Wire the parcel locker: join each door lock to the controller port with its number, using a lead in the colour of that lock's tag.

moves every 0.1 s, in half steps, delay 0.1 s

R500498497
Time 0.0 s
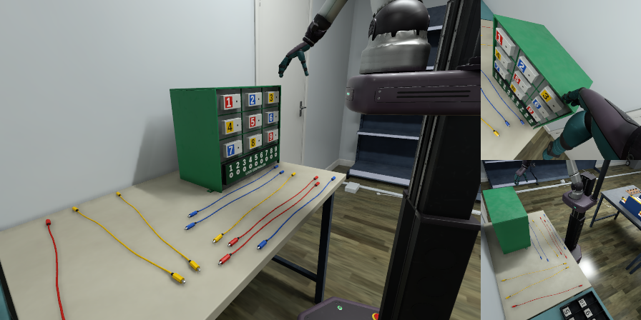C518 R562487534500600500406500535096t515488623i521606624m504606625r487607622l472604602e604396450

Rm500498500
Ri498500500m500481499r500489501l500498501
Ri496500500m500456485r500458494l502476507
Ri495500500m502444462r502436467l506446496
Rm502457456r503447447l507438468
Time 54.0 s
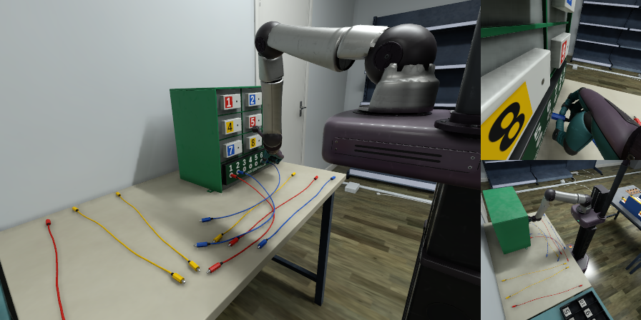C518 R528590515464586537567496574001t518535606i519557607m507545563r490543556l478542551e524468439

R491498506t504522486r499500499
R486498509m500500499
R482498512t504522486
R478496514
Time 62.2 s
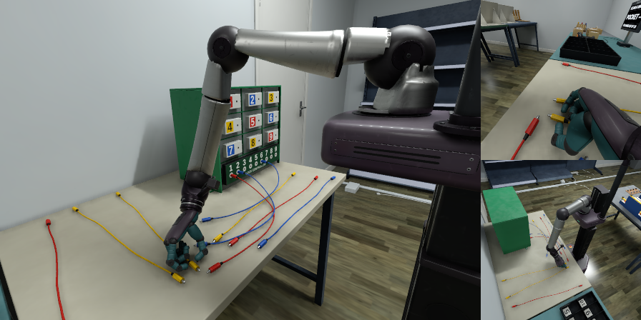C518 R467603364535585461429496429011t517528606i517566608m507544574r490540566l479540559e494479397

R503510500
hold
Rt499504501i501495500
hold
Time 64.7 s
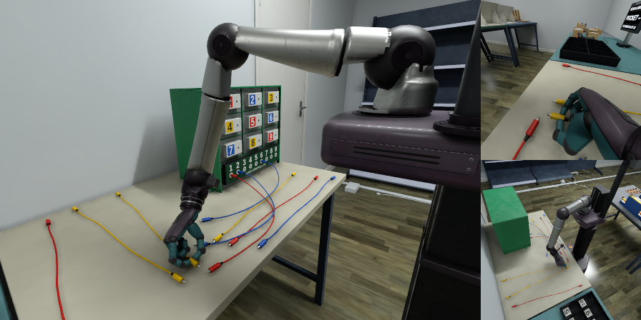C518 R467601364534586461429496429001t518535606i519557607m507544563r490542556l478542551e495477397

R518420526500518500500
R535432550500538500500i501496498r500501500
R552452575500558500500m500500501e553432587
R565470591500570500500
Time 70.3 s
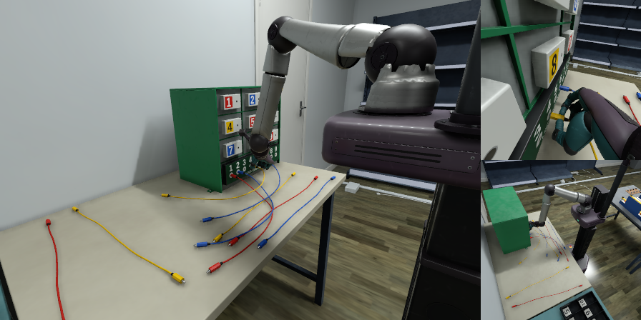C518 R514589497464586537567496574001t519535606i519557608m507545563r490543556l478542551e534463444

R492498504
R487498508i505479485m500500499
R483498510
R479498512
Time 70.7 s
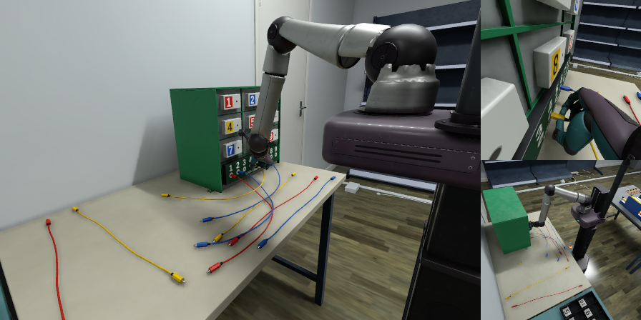C518 R513589498464586537567496574001t519535606i518557608m507545563r490543556l478542551e534463444

R479498512
R479496512
hold
Rt503521487
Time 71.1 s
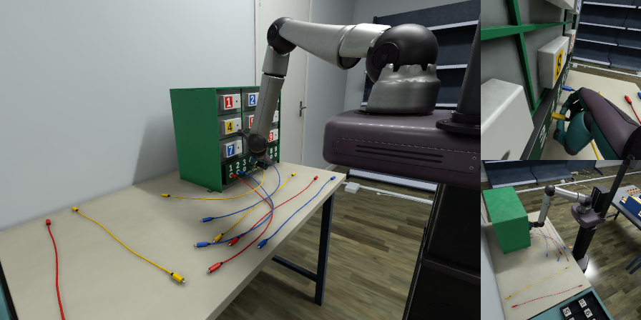C518 R512590498464586537568496574000t517536605i518557608m507545563r490543556l478542551e534464444

hold
hold
hold
R489496505
R496498502
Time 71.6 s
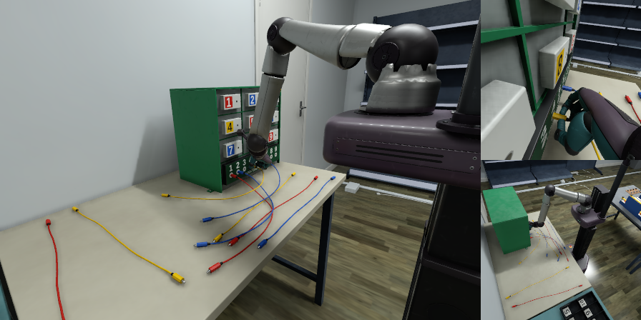C518 R512590498464586537568496574000t516536605i518557608m507545563r490543556l478542551e533464444

R501498498
R505500496
R506500495
hold
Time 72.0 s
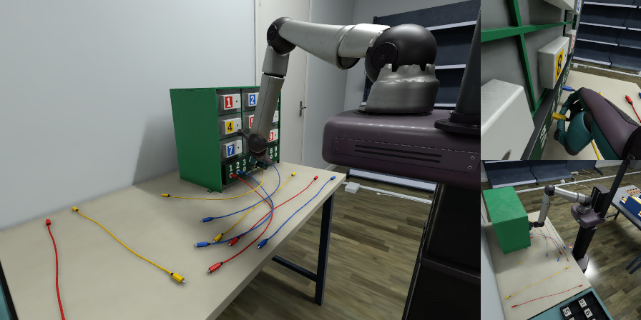C518 R512590498464586537567496574000t516536605i518557608m507545563r490543556l478542551e534464444

hold
R502498497
hold
hold
Rt501511494i502488493
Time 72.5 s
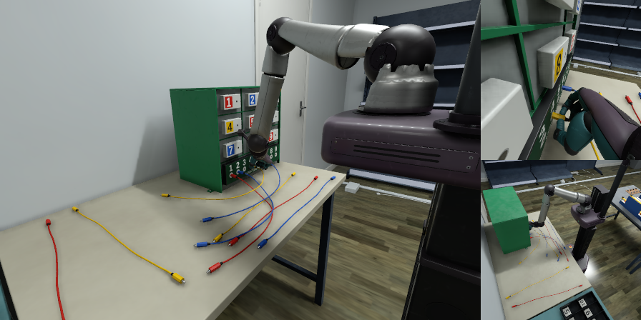C518 R512590498464586537567496574000t517536606i518557608m507545563r490543556l478542551e534464444

Rt500500499i500499500
Rt500498500i500502500
Rt500496500i499504500
Rt500492501i499509499m500499503r500499502l500499501
Rt500492502i499509499m500499507r500500504l500500503
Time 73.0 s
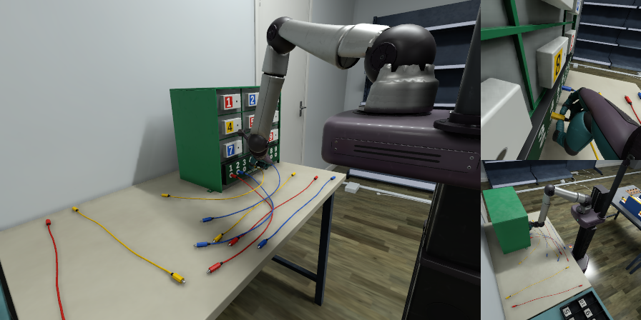C518 R513590498464586537567496574005t517533606i518560609m507545563r490543556l478542551e534463444

Rt500497500i499505499m500498507r500499504l500499503
Rm499499507r500497504l501498506
R505492496t500502499i500498500m499500505r500498504
R511478491r500498504l500500503
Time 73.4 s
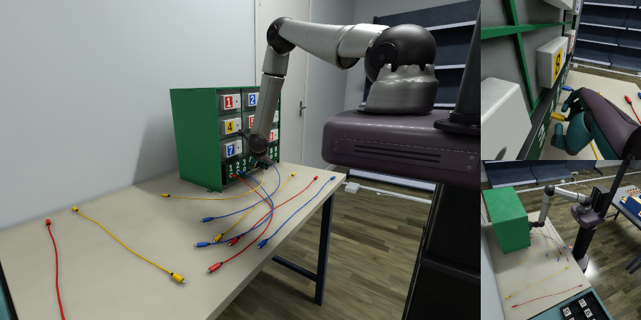C518 R513590498464586537567496574012t517528606i517567608m506543571r490540561l478540556e534464444

R522464484i500499500m500501502r500500502l500500502
R534458473r500500502
R552456459r500500502
R572458441
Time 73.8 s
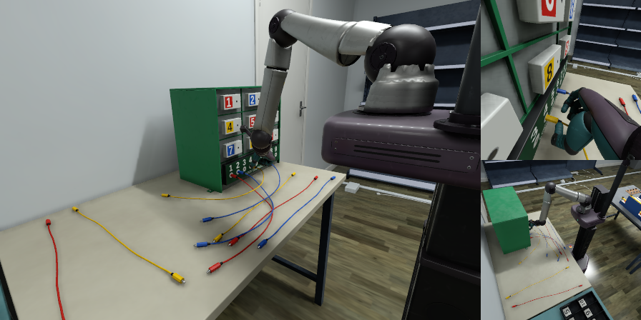C518 R516585495464586537567496574011t517529606i517566608m506544574r490540565l478539559e535459443

R583456419500494500500e542446496
R584452393500480500500e551446497
R561458378500462500500
R516470376500444500500
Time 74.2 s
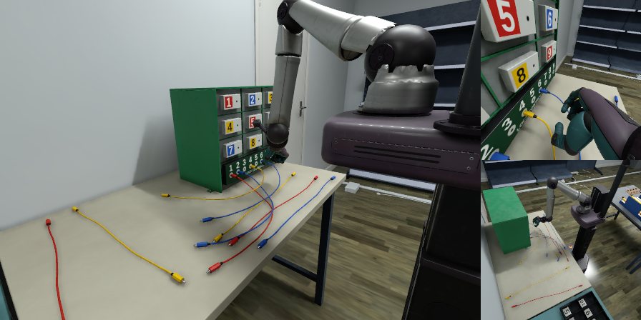C518 R529577482463586535563496578011t517529606i517566608m506544574r490540566l478539559e541450442

R473484384499430502500
R447492393499424502500
R436496397499420502500
R435498399499420502500
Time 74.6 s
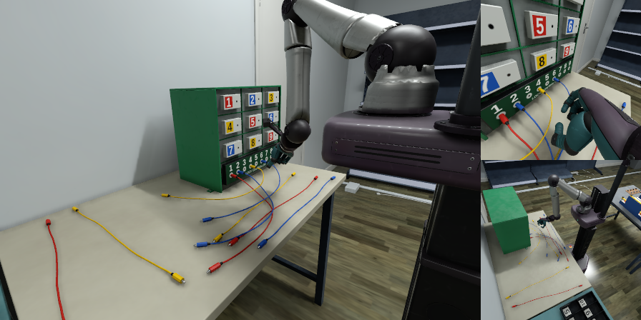C518 R525575463452586519530496595011t517529606i517566608m506544574r490540566l478539559e544447442

R433498398499420502500
R433498398499420502500
R433498398500420500500
R434498400500420500500
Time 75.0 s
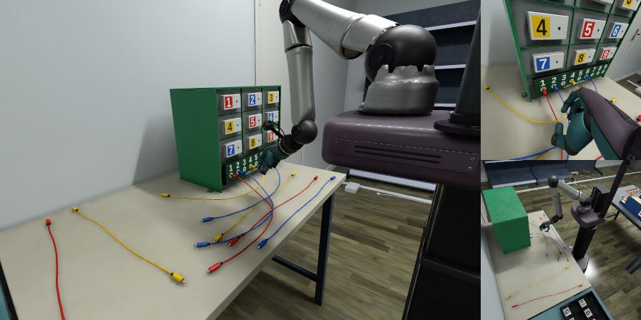C518 R513574446449586496486496599011t517529606i517566608m506544574r490540566l478539559e543448442

R434498400500420500500
R433500402499420502500
R431502401499418502500
R431504401500420500500
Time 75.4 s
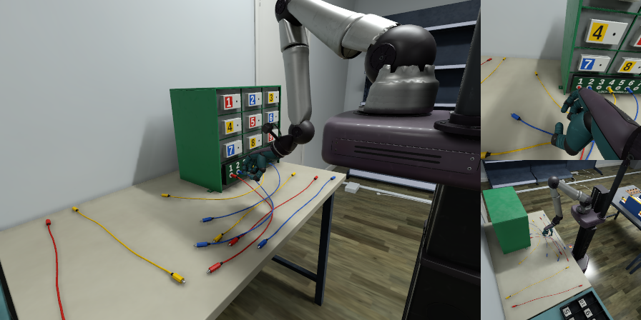C518 R502574429456586474445497583011t517529606i517566608m506544574r490540566l478539559e539448440

R431504401500420500500
R431506401500420500500
R428508401500420500500e460506476
R428510401500420500500e456510476
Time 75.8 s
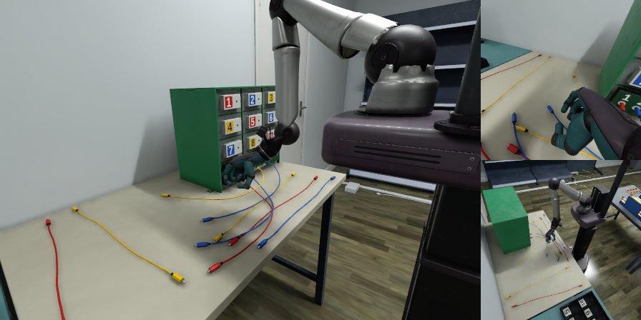C518 R491575412471586457414497551011t517529606i517566608m506544574r490540566l478539559e535447436

R428512401500420500500e453516473
R430512402500420500500e449522471
R430512402500420500500e441526462
R430512402500422500500e428528446
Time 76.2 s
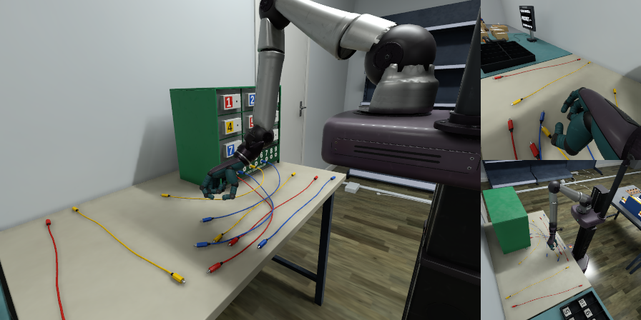C518 R480577396493586449400497509011t517529606i517566608m506544574r490540566l478539559e527449432

R429514400500422500500
R429514400502420501500
R431514398500420500500
R433512402500422500500
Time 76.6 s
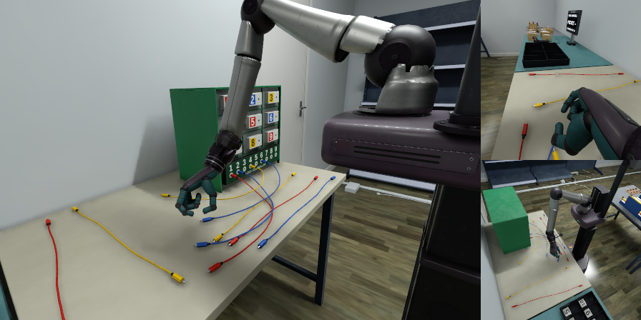C518 R469580380515586451406497465011t517529606i517566608m506544574r490540566l478539559e515454422

R439516407500428500500
R448522415500436500500
R462536430500448500500
R479552448500462500500
